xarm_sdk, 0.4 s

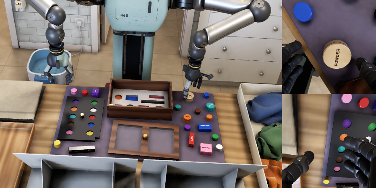R 413 -332 178, 1 1 -100, -17 98 1, 50, tips 0 -35 145, 23 33 146, 0 33 146, -23 33 146. L 308 281 55, -1 0 -100, 86 -50 -1, 90, tips 0 55 146, 23 -53 147, 0 -53 147, -23 -53 147. Base. Camera 1822 -46 1314, -76 4 -65, 1 100 6
right.set_servo_cartesian([412.9, -332.0, 177.6, 179.6, 0.4, -170.0])
right.set_gripper_position(334)
right.move_thumb(0.0, -34.7, 144.9)
right.move_index(23.0, 32.6, 146.5)
right.move_middle(0.0, 32.6, 146.5)
right.move_ring(-23.0, 32.6, 146.5)
left.set_servo_cartesian([307.7, 280.6, 54.7, -179.7, 0.1, 59.9])
left.set_gripper_position(607)
left.move_thumb(0.0, 54.7, 145.6)
left.move_index(23.0, -52.9, 147.0)
left.move_middle(0.0, -52.9, 147.0)
left.move_ring(-23.0, -52.9, 147.0)
base.move(0.0, 0.0, 0.0)

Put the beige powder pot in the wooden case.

right.set_servo_cartesian([413.0, -331.8, 177.6, 179.6, 0.4, -170.0])
right.set_gripper_position(336)
right.move_thumb(0.0, -34.7, 145.0)
right.move_index(23.0, 32.9, 146.5)
right.move_middle(0.0, 32.9, 146.5)
right.move_ring(-23.0, 32.9, 146.5)
left.set_servo_cartesian([307.6, 280.4, 36.9, -179.7, 0.1, 59.9])
left.set_gripper_position(611)
left.move_thumb(0.0, 55.2, 145.6)
left.move_index(23.0, -53.3, 146.9)
left.move_middle(0.0, -53.3, 146.9)
left.move_ring(-23.0, -53.3, 146.9)
base.move(0.1, -0.1, 0.0)
